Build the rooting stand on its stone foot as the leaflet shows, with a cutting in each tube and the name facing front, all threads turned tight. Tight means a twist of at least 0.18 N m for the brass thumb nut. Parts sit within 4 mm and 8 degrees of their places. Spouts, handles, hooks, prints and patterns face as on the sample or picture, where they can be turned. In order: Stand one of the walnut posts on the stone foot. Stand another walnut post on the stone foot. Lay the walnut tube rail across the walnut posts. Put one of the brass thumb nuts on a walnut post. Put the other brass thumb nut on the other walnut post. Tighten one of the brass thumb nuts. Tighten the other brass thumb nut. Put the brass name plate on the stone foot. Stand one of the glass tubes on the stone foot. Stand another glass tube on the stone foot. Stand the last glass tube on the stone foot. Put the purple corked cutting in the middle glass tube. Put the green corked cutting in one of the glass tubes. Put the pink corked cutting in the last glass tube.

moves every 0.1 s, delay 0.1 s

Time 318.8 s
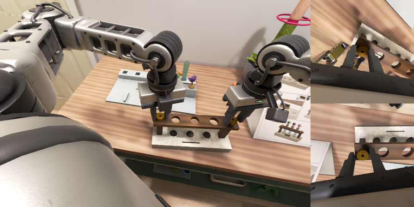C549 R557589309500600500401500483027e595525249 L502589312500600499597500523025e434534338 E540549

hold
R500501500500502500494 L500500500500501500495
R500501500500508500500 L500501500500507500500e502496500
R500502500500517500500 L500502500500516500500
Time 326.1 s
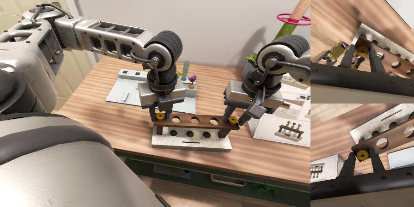C549 R557589309500600500404500528029e595524249 L502589312500600499597500523035e434534338 E540549

hold
hold
R500500500500501500495 L500500500500501500500
R500501500500506500500 L500501500500507500494
R500501500500513500500 L500502500500514500500
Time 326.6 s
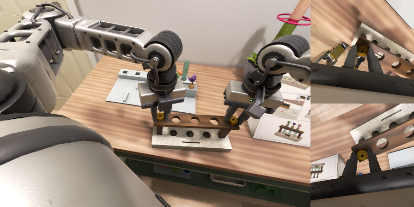C549 R557589309500600500404500529025e595524249 L501589312500600499598500521026e434534338 E540549

R500502500500526500500 L500502500500527500500e502498500
R500502500500538500500 L500502500500541500500
R500501500500543500500 L500502500500548500500
R500501500500545500500 L500502500499549499500
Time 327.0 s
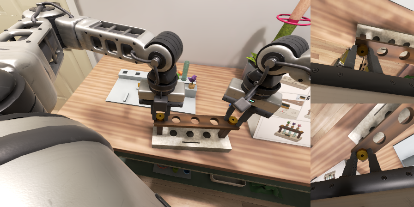C549 R557589309501600500421500562025e595524249 L501589312499600500598501482026e435534338 E540549

R500501500500546500500e499495500 L500502500499549499500e498497499
R500501500500545500500 L501502500499549499500
R500501500500545500500 L501502499499549499500
R500501500500545500500 L501501499499549499500
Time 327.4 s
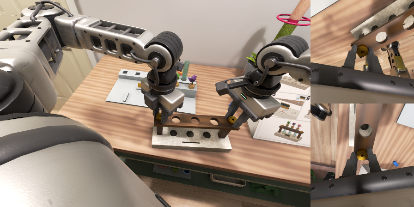C549 R557589309501600500487500599025e595522249 L501589312499600500553500415026e435533338 E540549

R500501500500545500500 L500501499499549499500
R500501500500545500500 L501501499499549499500
R500501500500545500500 L501501499499549500500e499497501
R501501500500545500500e499494500 L500501499499549500500
